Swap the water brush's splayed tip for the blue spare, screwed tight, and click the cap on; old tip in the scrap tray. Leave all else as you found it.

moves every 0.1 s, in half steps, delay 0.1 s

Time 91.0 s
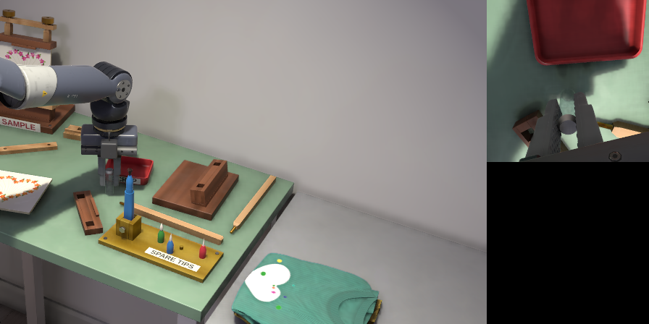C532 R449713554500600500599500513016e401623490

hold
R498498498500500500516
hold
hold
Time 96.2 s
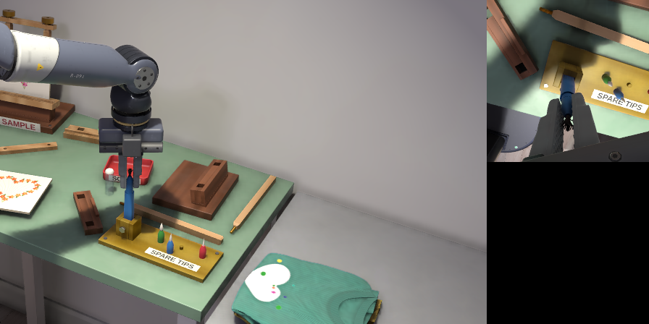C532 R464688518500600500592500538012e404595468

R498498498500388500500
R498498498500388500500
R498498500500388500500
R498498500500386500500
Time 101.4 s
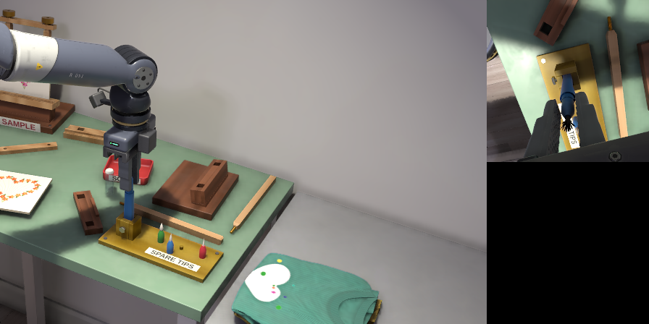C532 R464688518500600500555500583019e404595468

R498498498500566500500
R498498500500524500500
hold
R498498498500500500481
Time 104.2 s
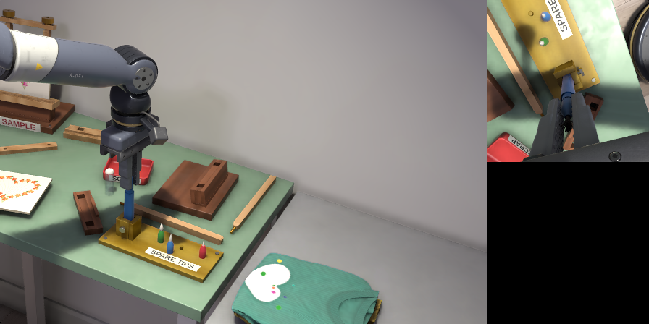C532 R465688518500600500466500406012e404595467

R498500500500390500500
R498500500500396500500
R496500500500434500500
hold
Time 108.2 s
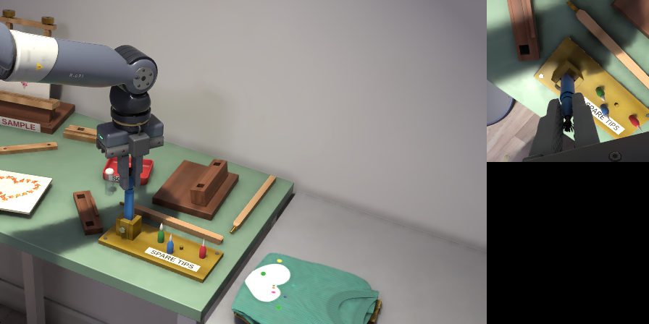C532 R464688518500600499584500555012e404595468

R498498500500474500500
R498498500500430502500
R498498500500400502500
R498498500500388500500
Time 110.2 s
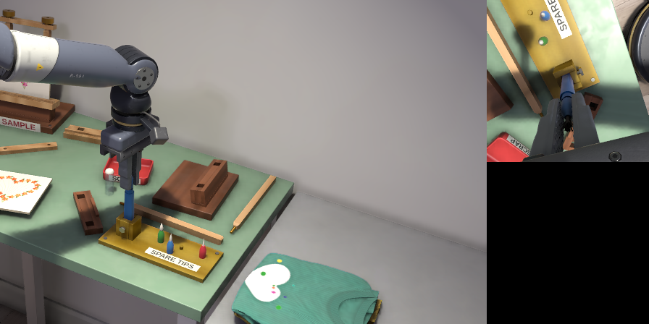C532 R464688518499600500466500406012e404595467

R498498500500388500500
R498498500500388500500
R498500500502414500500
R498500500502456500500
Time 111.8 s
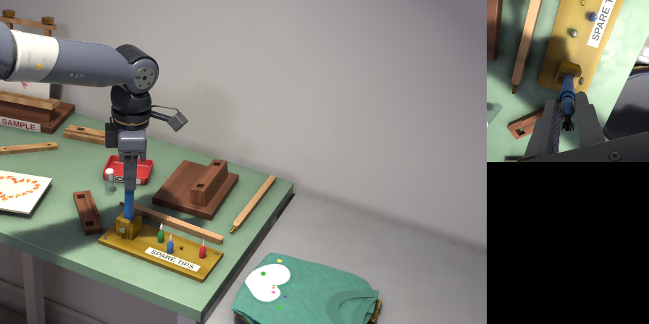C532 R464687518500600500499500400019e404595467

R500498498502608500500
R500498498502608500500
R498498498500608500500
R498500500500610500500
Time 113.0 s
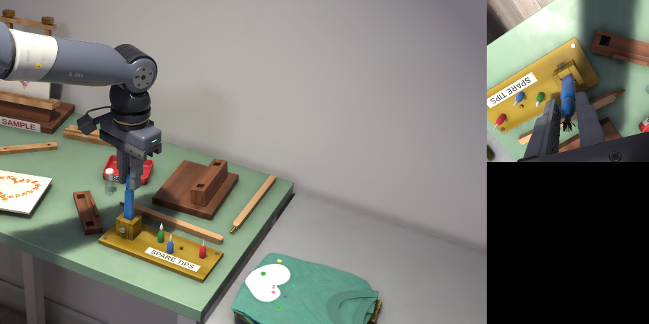C532 R464687518500600500428500570019e404595467

R500500498502608500500
R500498498500608500500
R498498498500610500500
R498498500500610500500
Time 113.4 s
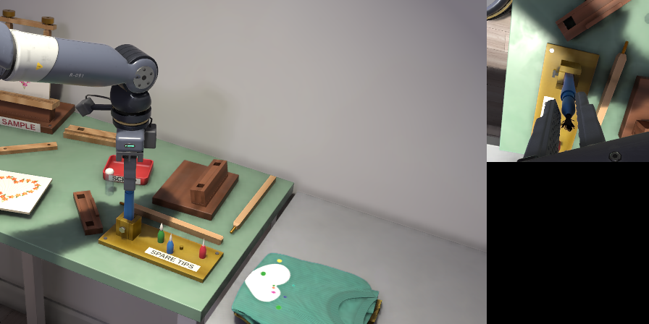C532 R464687518500600500512500599019e404595467

R498498500500608500500
R498500498500608500500
R498498498502608498500
R500498498502608498500
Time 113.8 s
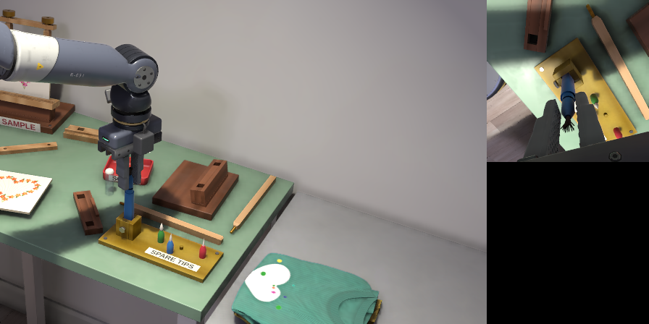C532 R464688518500600499573501568019e404595468

R500498498500610500500
R498498498500608500500
R498498498500600500500
R498498498502564500500
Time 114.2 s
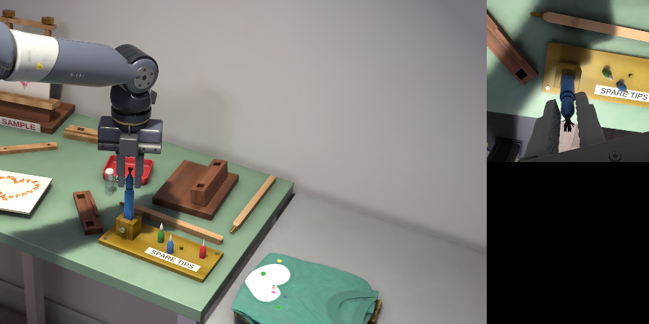C532 R464687518500600499599500486019e404595467

R500498498500524500500
hold
R498498500500500500481
hold
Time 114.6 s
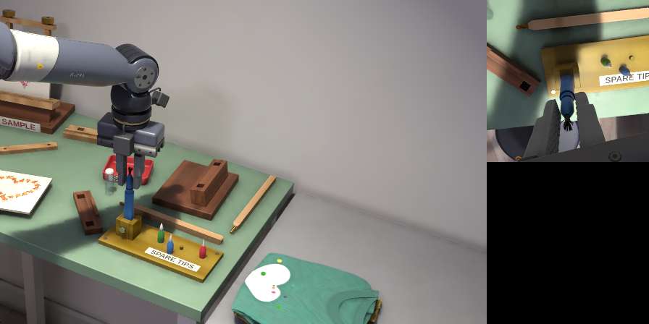C532 R464687518499600499597500475017e404595467

hold
hold
hold
hold
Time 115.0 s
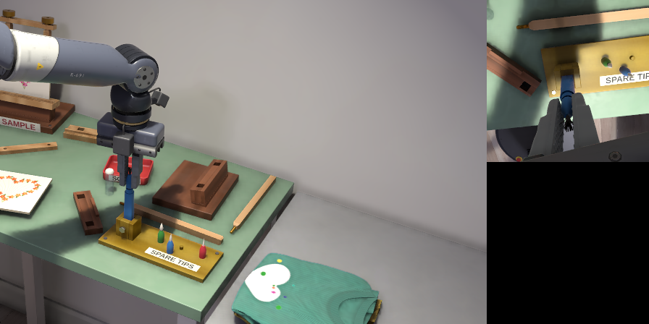C532 R464687518499600500597500475012e404595467

R498494498500482500500
R498492498500462500500
R498490498500434500500
R498490498500406500500
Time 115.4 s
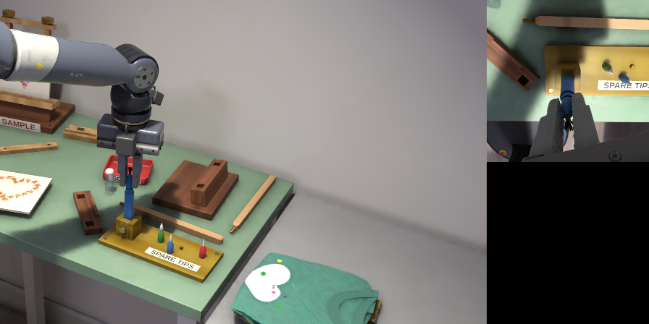C532 R464687518500600499600500502012e404595467

R498490498500392500500
R498490498500392500500
R498490498500392500500
R498492498500390500500
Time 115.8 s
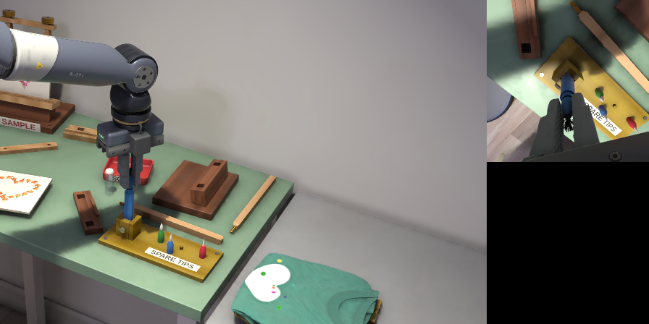C532 R464687518500600500568500573012e404595467

R498492498500390500500
R498492498500392500500
R498492498500390500500
R498492498498392500500
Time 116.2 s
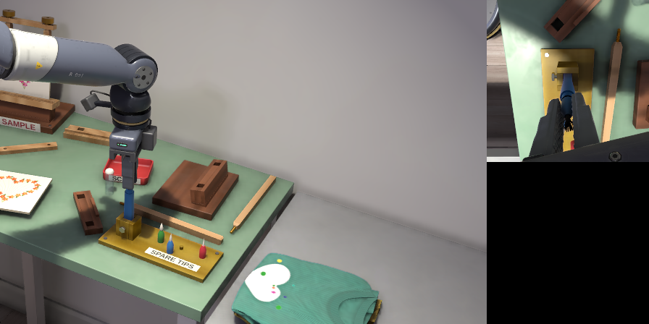C532 R464687518500600500493500600012e404595467

R498492498498392500500
R498492498500390500500
R498492498500392500500
R498492498500390500500
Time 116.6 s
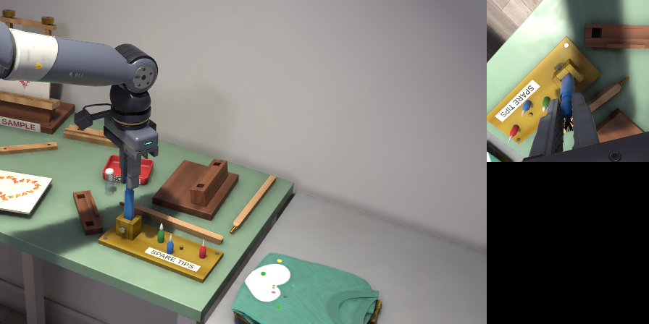C532 R464687518500600500423500564012e404595467

R498492498498390500500
R498492498500392498500
R498492498500392498500
R498492498500390500500
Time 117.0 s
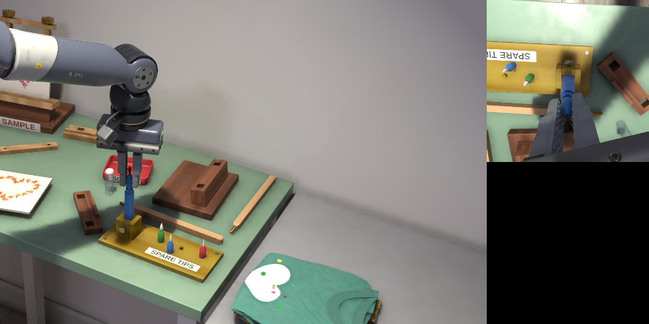C532 R464687518500600501401500488012e404595467

R498492498498390500500
R498492498500392498500
R498492498500392498500
R498492498500390500500
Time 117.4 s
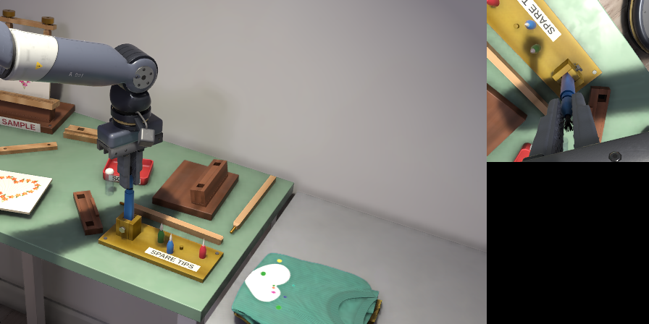C532 R464687518500600501441500419012e404595467

R498492498498392500500
R498496498498392500500
R498502498500392500500
R498502498500398500500
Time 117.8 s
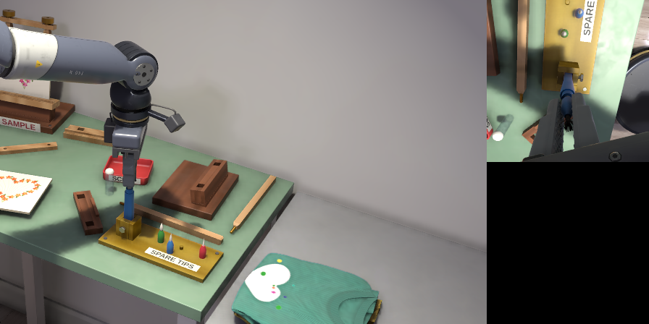C532 R464686518500600500518500402012e404595467

R498500498500436500500
R498498500500476500500
hold
hold
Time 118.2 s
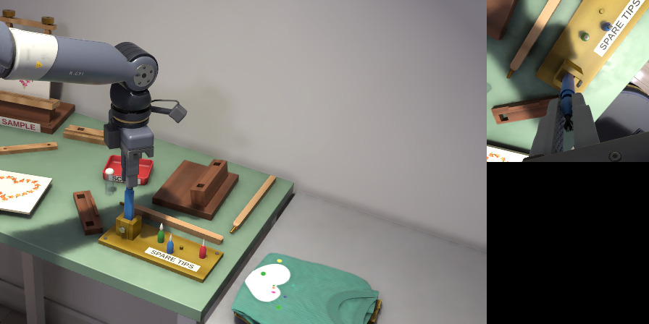C532 R464686518500600500545500411012e404595467

R500488498
R498478500
R495470508502502500500
R494468524
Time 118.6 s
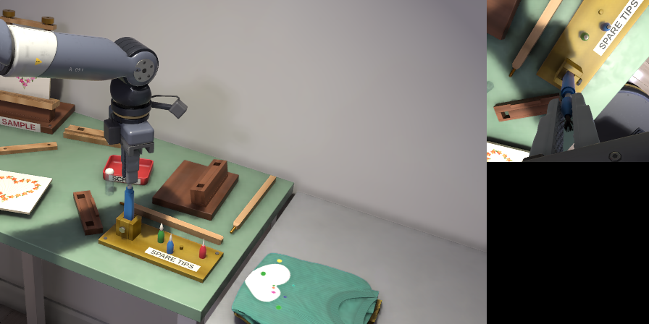C532 R464683518500600500545500411012e403594467

R491488549502504498500
R485512575504504496500
R482526589506506496500
R482526593508506497500
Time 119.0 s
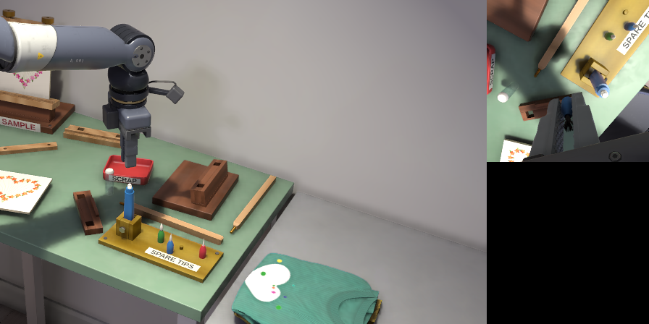C532 R461684533501600503542502409012e402600474

R482526593508506497500
R481526597510506495500
R483528597510508495500
R484528593508508495500
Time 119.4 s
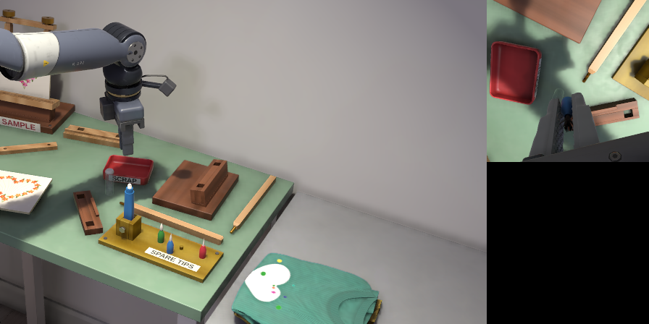C532 R458690554505599509537507407012e402613485

R484540585508508495500
R487554577508506495500
R492574554508506495500
R496586530508506497500
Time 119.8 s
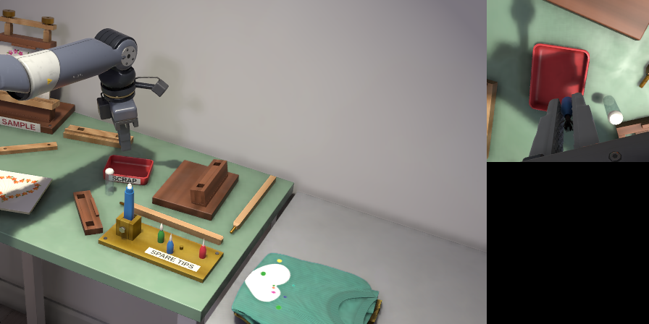C532 R455702570509599514533510406012e400631494

R499574512506506496500
R500556504504504496500
R500534500504502496500
R500518498
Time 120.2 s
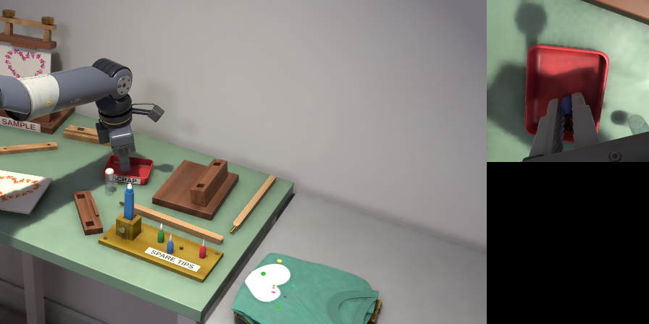C532 R454715572512598517530512405012e400636495

R500506496
hold
hold
R498498498
R498498498500500500513
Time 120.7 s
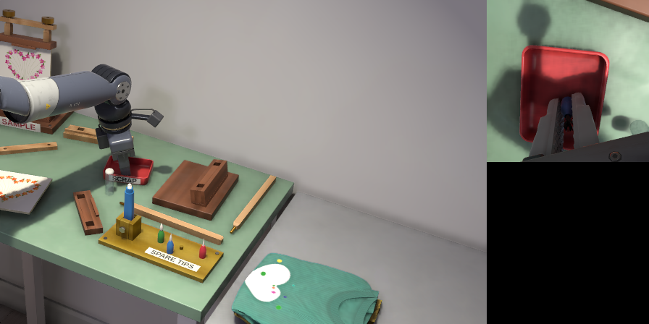C532 R455716572512598517530513406012e400635495

hold
hold
hold
hold
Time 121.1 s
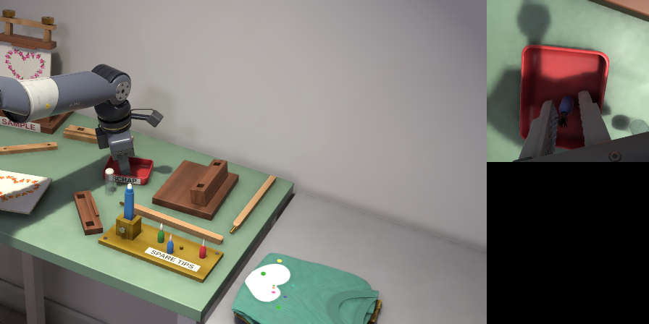C532 R454716572512598517530513405025e400635495

hold
hold
hold
R500484498
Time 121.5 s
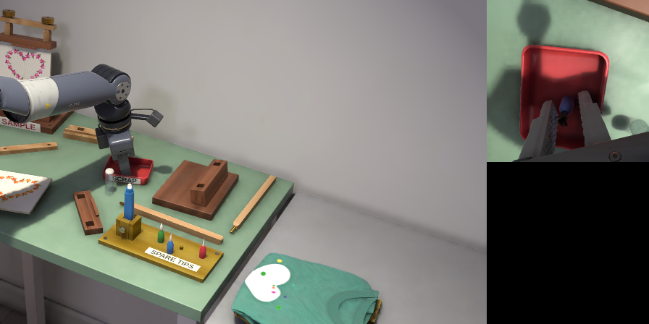C532 R454716572512598517530513405025e400635495

R500466498
R498446498
R498432498
R498414498
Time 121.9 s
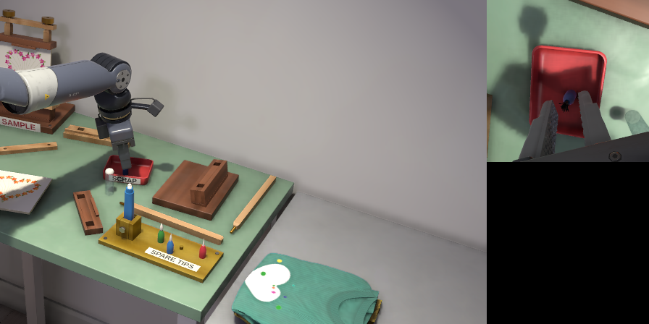C532 R454708572512598517530513405025e400632494

R500406496
R505404486
R512414473
R522440447498502504500
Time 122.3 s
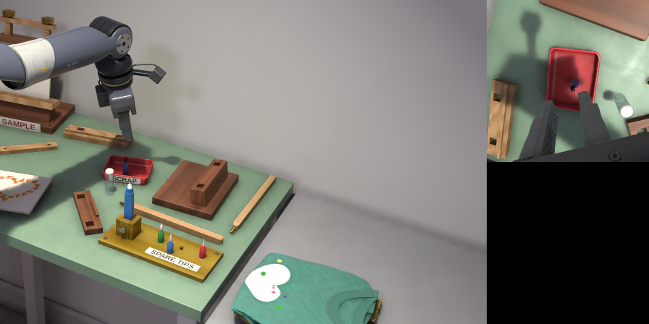C532 R456687570512598517530513406025e399620491

R533468424494504506500
R542488413494506504500
R542496409494506504500
R540500407492506505500
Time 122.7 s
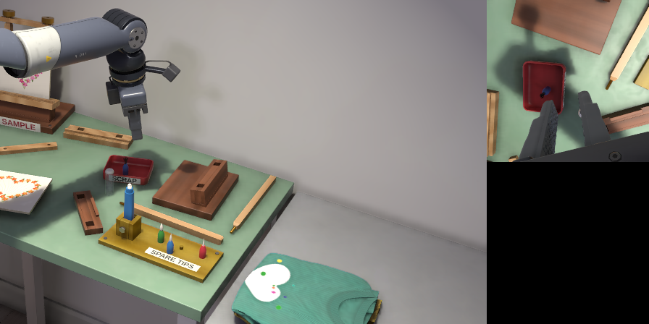C532 R463683555510599514527511404025e402612484

R542500407491506507500
R543500405491508507500
R542498407492508505500
R540498409492506505500
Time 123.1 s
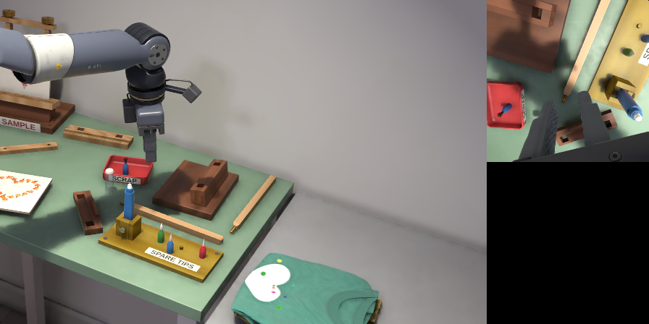C532 R474683533505600507520505402025e408606474

R540498407494506506500
R542498407494506506500
R540502411494506506500
R531520428496504504500
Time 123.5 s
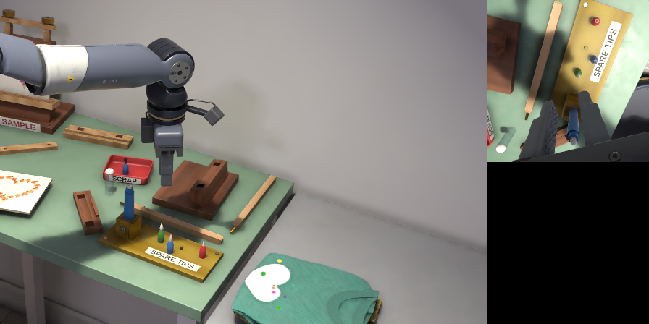C532 R483683513501600502516502401025e414605465

R522538447498502502500
R512564473
R505578490498500500500
R498566500
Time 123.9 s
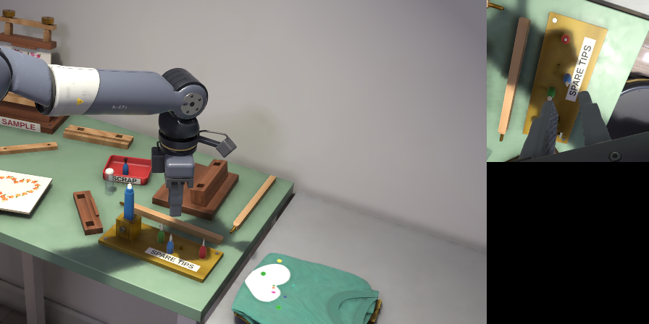C532 R487696506500600500515500401025e418610463

R498540502
R498518500
R498508498
hold
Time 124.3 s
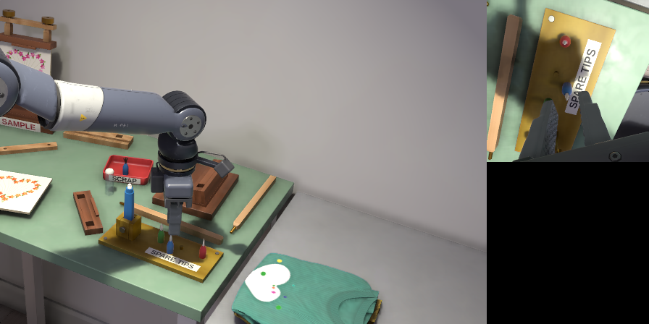C532 R486702506500600500515500401025e419612464

hold
hold
R496504500500518500500
R494512502500534500500
R494524502500526500500
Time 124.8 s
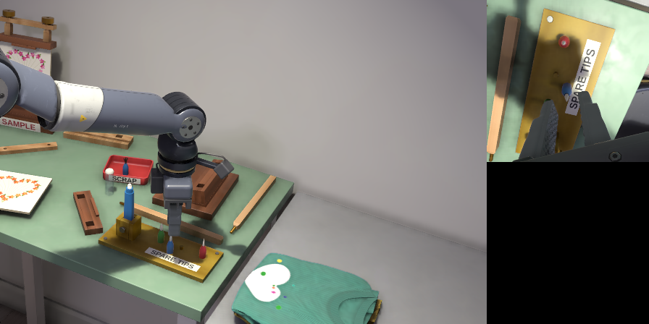C532 R486703506500600500506500400025e419612465

R496532500500510500500
R498538500
R498538500
R498532498
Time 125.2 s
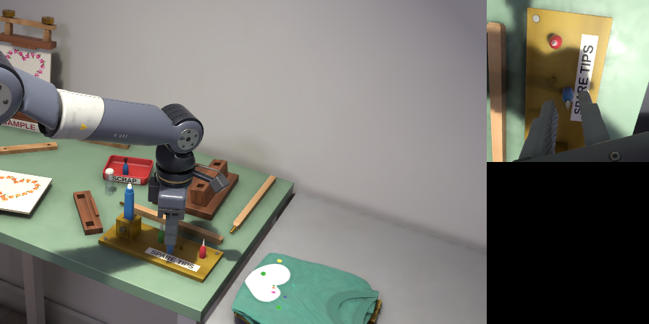C532 R486709506500600500498500400025e420615465

R498522498
R500512498
R498504498502500500475
hold
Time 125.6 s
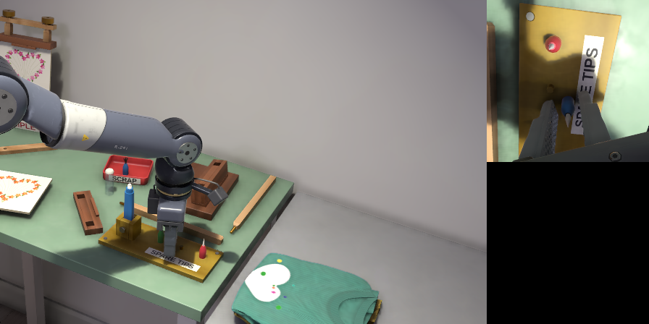C532 R486715506500600500498500400024e421618466

hold
R500498500
hold
hold
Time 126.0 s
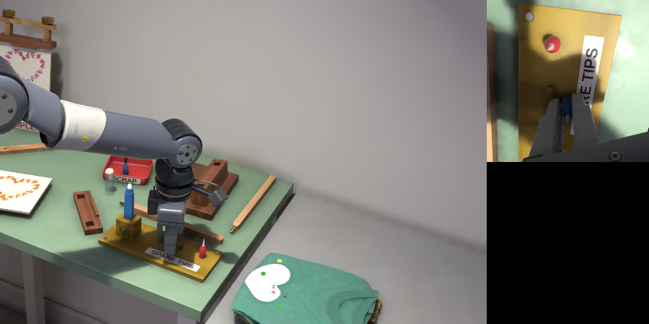C532 R486715506499600501498501400012e421618466

hold
R498486498
R498472498
R498450498
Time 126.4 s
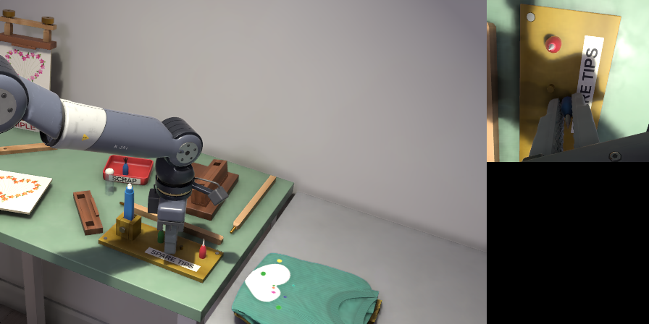C532 R486712506500600501498501400012e420616465

R498432498
R498408500
R496398500
R488398505
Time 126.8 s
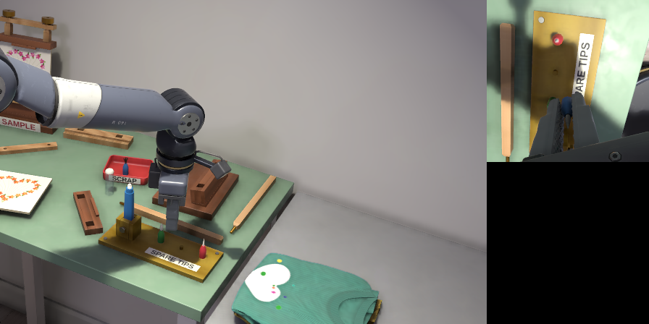C532 R486694506500600501498501400012e417608463

R473410510498496500500
R446438524498482500500
R423466537500468500500
R417486542500458500500
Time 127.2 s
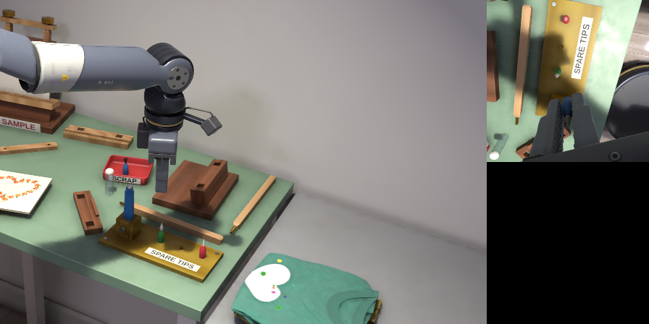C532 R478681511500600500507500400012e411600464

R425496537500454500500
R452510525500454502500
R477518510500462502500
R494516502502478500500
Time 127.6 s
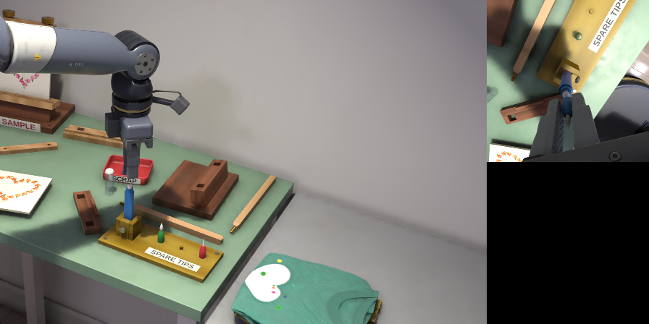C532 R464682517499600500542500409012e403594467

hold
R498498498500500500500
hold
hold
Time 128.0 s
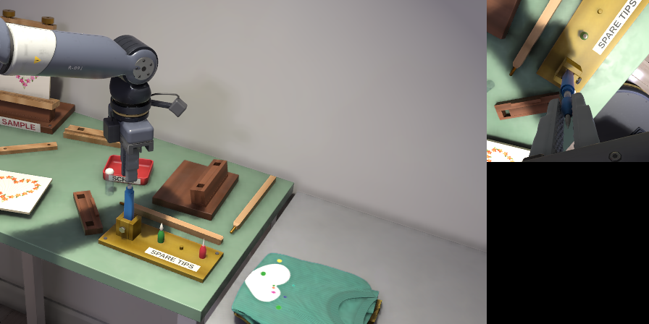C532 R464683518500600500545500411012e403594467

hold
R500506498
R500512498500502500500
R498514498500512500500
R498510498500522500500
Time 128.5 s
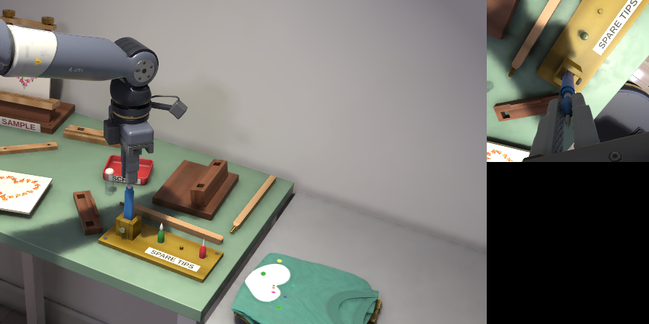C532 R464685518499600500543500410012e404594467

R498508498500532500500
R500506500500538500500
R498506498500538500500
R498504498500536500500
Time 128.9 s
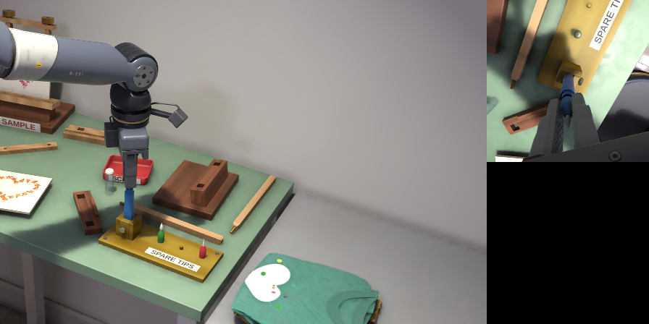C532 R464687518499600500520500402012e404595467

R498504498500522500500
R498504498500508500500
hold
hold
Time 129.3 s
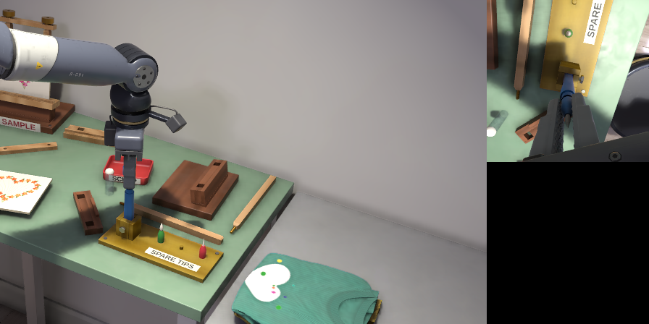C532 R464687518500600500506500400012e404595467

R498504498500542500500
R498504498502586500500
R498504498502602500500
R498504498500604500500
